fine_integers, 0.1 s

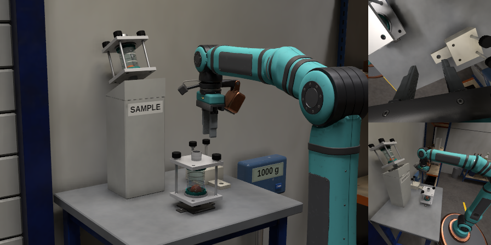R 614 100 189, 0 0 -100, 100 9 0, 43. Camera -888 584 529, 95 -25 -19, -26 -97 1
61391,10044,18948,-21105,-23197,10,4251

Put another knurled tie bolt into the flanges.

69413,10628,18297,-14800,-27779,37,4251
